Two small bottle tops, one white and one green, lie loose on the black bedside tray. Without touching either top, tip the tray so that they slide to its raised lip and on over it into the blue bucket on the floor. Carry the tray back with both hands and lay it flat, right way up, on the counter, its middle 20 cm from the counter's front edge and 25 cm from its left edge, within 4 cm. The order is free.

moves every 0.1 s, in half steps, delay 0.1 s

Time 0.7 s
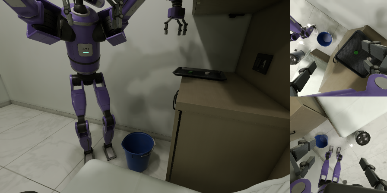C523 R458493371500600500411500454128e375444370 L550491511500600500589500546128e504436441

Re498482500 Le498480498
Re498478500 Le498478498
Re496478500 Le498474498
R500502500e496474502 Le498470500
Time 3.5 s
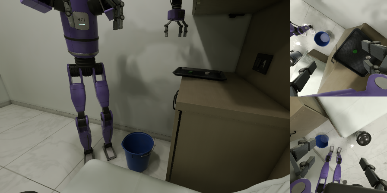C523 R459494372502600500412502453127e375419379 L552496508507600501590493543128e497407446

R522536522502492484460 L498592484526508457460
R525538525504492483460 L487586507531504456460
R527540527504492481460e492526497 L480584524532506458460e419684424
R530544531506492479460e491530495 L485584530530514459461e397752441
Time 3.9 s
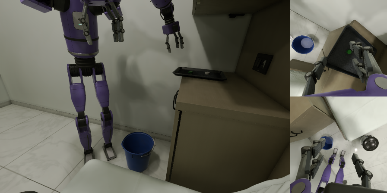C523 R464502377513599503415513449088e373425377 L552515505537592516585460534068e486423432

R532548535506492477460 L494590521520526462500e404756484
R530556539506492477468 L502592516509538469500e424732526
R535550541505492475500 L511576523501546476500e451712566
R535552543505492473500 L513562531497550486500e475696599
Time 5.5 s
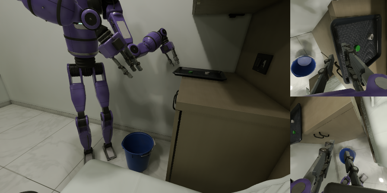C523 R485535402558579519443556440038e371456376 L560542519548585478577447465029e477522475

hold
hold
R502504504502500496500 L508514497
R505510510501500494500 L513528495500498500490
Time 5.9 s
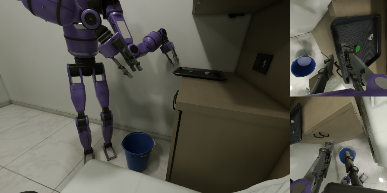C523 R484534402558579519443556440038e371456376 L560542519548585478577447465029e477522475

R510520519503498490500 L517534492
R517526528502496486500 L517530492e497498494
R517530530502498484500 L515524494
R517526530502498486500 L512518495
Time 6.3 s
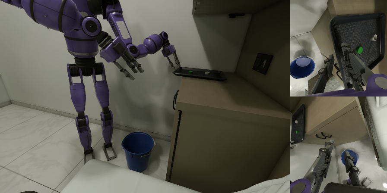C523 R487539407564573522449562441038e371464377 L563549518548585478577447466023e476522475

R513520523503498488500 L506512497
R509514513501498492500
R505508508 L502502500
hold
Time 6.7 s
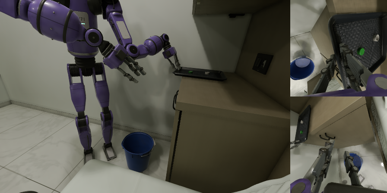C523 R490543411569568524455567441038e371469379 L565551517549585478577447466019e476522475

hold
L500498500500500500481
hold
hold
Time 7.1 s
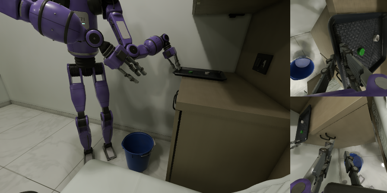C523 R490543411569568524455567441038e371469379 L565552517549585478577447466019e476522475

L500500500
hold
hold
hold
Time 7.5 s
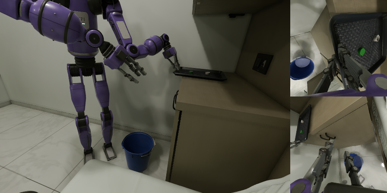C523 R490543411569568524455567441038e371469379 L565552517548585478577447466011e476522475

hold
hold
hold
hold
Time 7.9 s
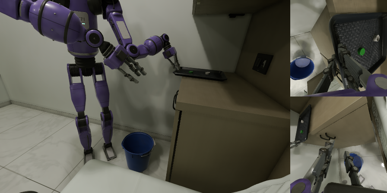C523 R490543411569568524455567441038e371469379 L565552517548585478578447466011e476522475

hold
R507504507502502498500 L504498500500508500500e498510522
R516506516506504495500 L508496501500516500500e497522549
R525508525508506495500 L514496500500526498500e502530572
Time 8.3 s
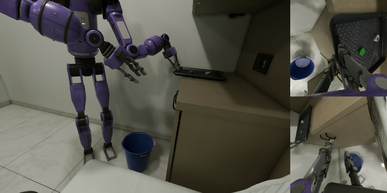C523 R491544412570567524455568442038e372471380 L565551517547585476576447463011e476524480

R531506529507506493500 L520496498500534498500e505528586
R534508535509508493500 L523496493500538498500e508522594
R536506534511510493500 L525498489500536498500e512514593
R539512542513512493500 L526498483500536498500e514506589
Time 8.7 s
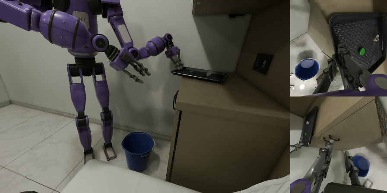C523 R498545419574562525455574449038e375481384 L570551516540585465564447445011e478529500

R543510546513512491500 L528498479500536498500e519498584
R550508551515514490500 L527498471500536498500e521492578
R554508556517516492500 L520500466500536498500e520490572
R557506560517520494500 L510498459500538498500e515490565
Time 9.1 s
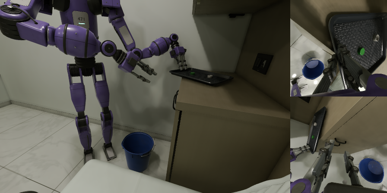C523 R507547428580556524456580460038e378493392 L575551512530585457550447431011e482528513

R559502562518522496500 L497498456500538498500e510488559
R559498564520522498500 L483500454500536498500e504490556
R559496564518522500500 L475500454498536498500e500492552
R554502554514518502500 L474502461498530498500e497494545
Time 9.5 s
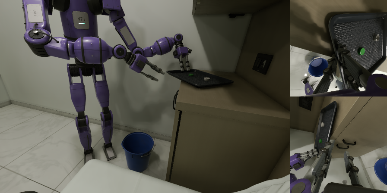C523 R520548441584550519453586479038e386509409 L575551502517585451528448420011e485525526

R551504541510514501500 L479502470498520498500e497494532
R551516523506508499500 L488500483500510498500e498496518
R550526513
R545528509
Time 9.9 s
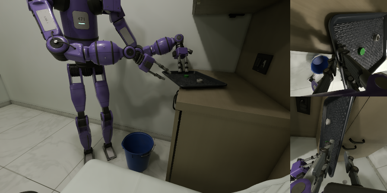C523 R531549450585550515451587491038e396514424 L570551496509585448515447417011e484524533

R537522508
R527516505
R518510502
R510506501
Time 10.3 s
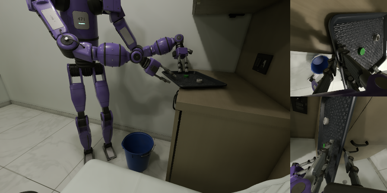C523 R540555452586550515451587491038e406511429 L570551496509585448515447417011e484524533

hold
R500500500
R500498500500500500463
hold
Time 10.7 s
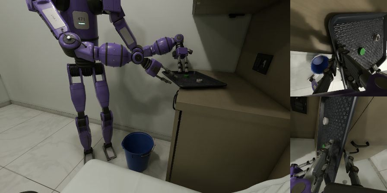C523 R541555452585550515451587491038e406510429 L570551496509585448515447417011e484524533

R500500500
hold
hold
hold
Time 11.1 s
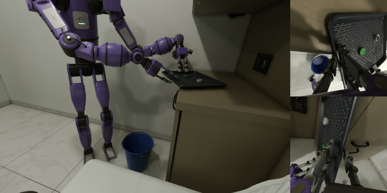C523 R541555452585550515451587491029e406510429 L570551496509585448515447417011e484524533

R500496502500500500500
hold
hold
hold
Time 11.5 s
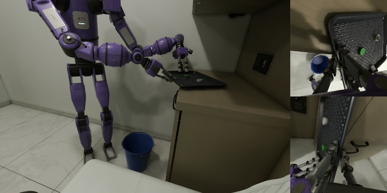C523 R541555452585550515451586491015e406510429 L570551496509585448515447417011e485524533

hold
R482492504 L476494505e478508522
R459486508500498500500 L451486511502498496500e457512547
R433476511500496498500 L423478516500496496500e434510574
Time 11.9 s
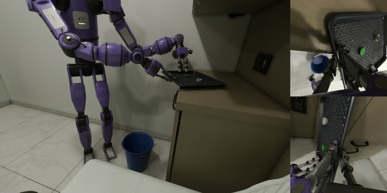C523 R540555452585550515450586491015e405511428 L569551497509585448516447417011e483524535

R417466513502494498500 L405468518500496496500e424500595
R409462516502494500500 L396464521500496500500e422488601
R407456518500494502500 L396462523500496502500e428478596
R409448518500496504500 L398458521498498504500e434476582
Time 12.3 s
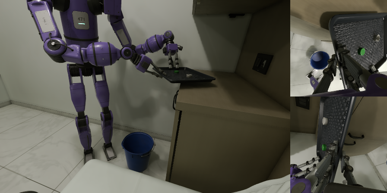C523 R523549455584550519451587489015e389517422 L550545501513585449519447417011e468525554

R409448518501496506500 L400458521499498506500e439472573
R407446516501496508500 L397458519499500510500e441468567
R405446518501496510500 L398460521499500512500e443460569
R403454518502496514500 L396472521498500514500e437456565
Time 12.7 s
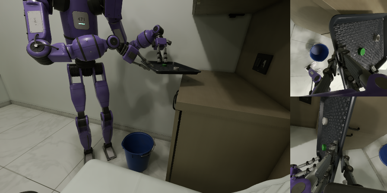C523 R502538459581555521447584486015e375519415 L528535505511585448525447419011e453519570

R401468519502496516500 L394486522498500518500e431468546
R403484518500498520500 L393506520498500520500e425466536
R409508518502498522500 L399528519501502524500e428460540
R431518515502498518500 L423534516502502520500
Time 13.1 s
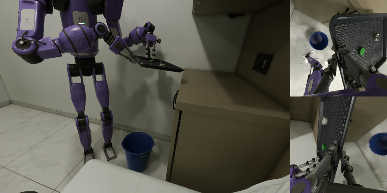C523 R481531463572565523437576484015e366516409 L506532510502585448534450420011e437512581

R455520513503500512500 L449530512502504514500
R469520511503500510500 L463528510501504510500
R471522511503500508500 L465528510501504510500
R467526514505500508500 L463530512501504510500
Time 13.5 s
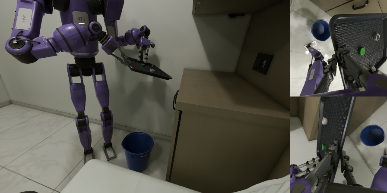C523 R469535466564573525429568484015e361516408 L493539513492585449541456420011e426508584

R467530516505500508500 L461532514503504510500
R467532516505500508500 L462532516503504510500
R466536518507500507500 L462536516505504510500
R466542520509500507500 L462538520505504510500e469498493
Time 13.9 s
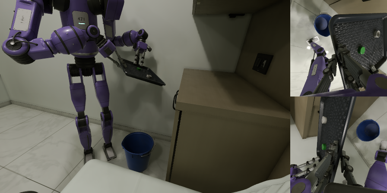C523 R461541469559576527424564485015e356518409 L485545516486586451544461419011e419506584

R466546524509500507500 L462540522507504509500
R467550526509502507500 L462544524507504509500
R469552526509502507500 L466546524507504509500
R469558528511502507500 L471550525509506507500
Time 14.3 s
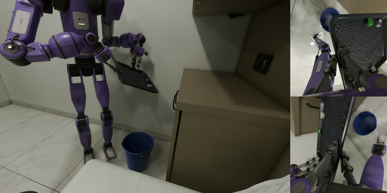C523 R454551473554578532420560489015e349521413 L477554521481588456547469417011e412505583

R471564529511504507500 L473554527509506507500
R471568533513504507500 L475558529511506507500e495502494
R474574535513506507500e464516540 L479562530511508507500e501508494
R474586539515508506500 L483570532513510509500e514508498
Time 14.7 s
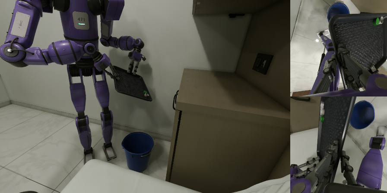C523 R447565479550578537417555495015e342524418 L471565527475589463547478414011e409504582

R476592541517510508500 L489574531515512508500e528512499
R479602545521512512500 L497580530519514512500e544524493
R488596540519514512500 L507578523520516514500
R492588535517514512500 L512572517520516514500
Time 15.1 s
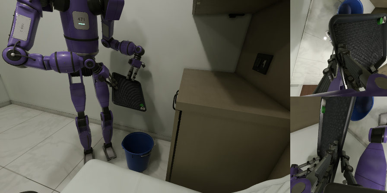C523 R442585488547576545413550507015e336527427 L468581534467591476543492410011e414507581

R495572529515512512500 L513558511517516512500
R498554520511510509500 L513542507513512509500
R500538514507506507500 L508532503509510507500
R501520508502504504500 L504516502
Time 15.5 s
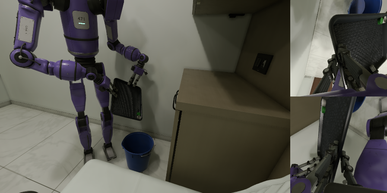C523 R440601494545573551411540521015e337530434 L471594537457590492535508407011e426513579

L502504500
hold
hold
L500500498e511494509
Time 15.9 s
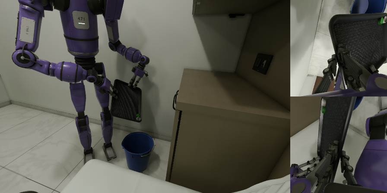C523 R440604495545573551411539523015e338531435 L472596537456590495533511406011e429513578

Le533476529
Le551458547
Le561450548
Le567448543
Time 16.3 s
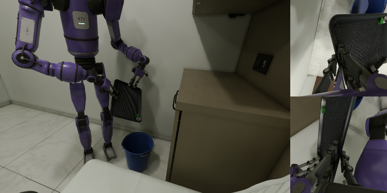C523 R440604495545573551411539523015e338531435 L472596537456590495533511406011e435509584

R504498498 L502502500498500500500
hold
R502500500498500500500 L500502502500500500500
L500502502
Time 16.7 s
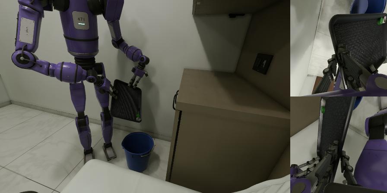C523 R440604495545573552411538523015e338531434 L472596537456590494533510406011e435508585

hold
R504502498500502500500 L506504497502502500500
R513508491502506502500 L518510484504508504500
R524520483507512505500 L537522470509514509500
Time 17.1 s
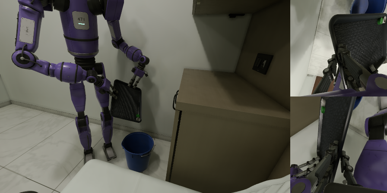C523 R440605494544573552410538523015e338531434 L472597536456590495533511406011e436508584

R536542482515518510500 L556538458516520514500
R541560486519522512500 L569552452522524516500
R540568498522526514500 L572562456522528516500e619550395
R535570510522526514500 L569564466522528514500e606542384
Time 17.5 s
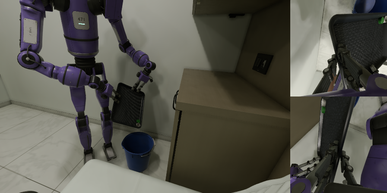C523 R446614491545571554411528537015e346533435 L483604529448585511520524405011e457517572

R532568519522528514500 L563564471521528512500
R530562519519526512500 L557558472519528510500
R526546515515522510500 L546544475515524506500
R519528508509516507500 L532526478511516505500
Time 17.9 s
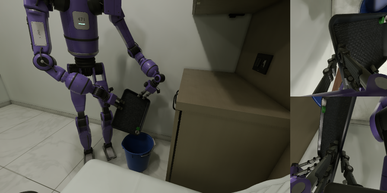C523 R452629494549566557419512557015e356536446 L496618522444575535498541409011e478524545

R510512503504508504500 L515512488504510502500
R504504502
hold
hold
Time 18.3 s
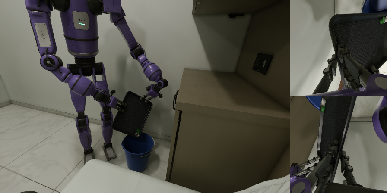C523 R454633495552564557423507563015e360537451 L501622519445572543491545411011e483525534

R503502494504504502500 L502496486504504500500
R505504487510508501500 L507492469510510499500
R504506481518514500500 L509490451518516500500
R502506478522518500500 L509488439522518500500
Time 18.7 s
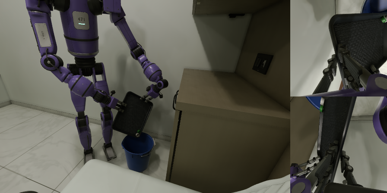C523 R455633494554562557424505565015e360537453 L502621516447571547489549413011e484525531

R503502474522520500500 L509486431524520499500
R501500474522520498500 L504484429524520497500
R499498476524520497500 L500482428524520495500
R498496478524520497500 L496478430524520495500
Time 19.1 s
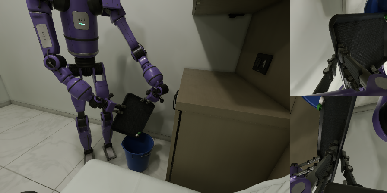C523 R454634489563551559434494575015e362538458 L503619502456562565478563425011e487525509

R494490479524520495500 L490474431524520495500
R492486481521520494500 L485470435521518494500
R493484489517516494500 L484470447517516494500
R495484494512512497500 L488474465512510497500
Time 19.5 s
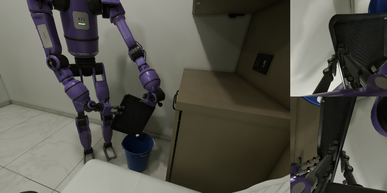C523 R452632485573537557445483582015e363538460 L502613487470551580471576441011e484523486

R498488498506506499500 L492484483506504499500
hold
hold
hold
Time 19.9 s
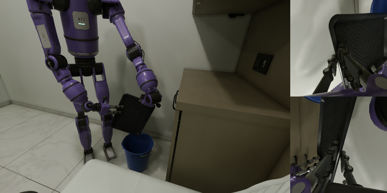C523 R451630484577533555449480584015e360538461 L500610483475547585470579447011e482522481

hold
R504504485492500503500 L499504492494498503500
R505510469484498504500 L502514484484496504500
R507514449475496507500 L503522475474494505500
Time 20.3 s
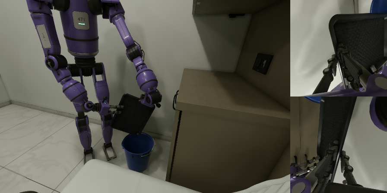C523 R451630483577534554449481584015e360538461 L500611482475549584469578445011e482522481

R507516437467496508500 L505528469467494508500
R504512427462496506500 L504528463462494506500
R502506425462496504500 L500522462462492506500
R500494422462494502500 L493508458462492502500
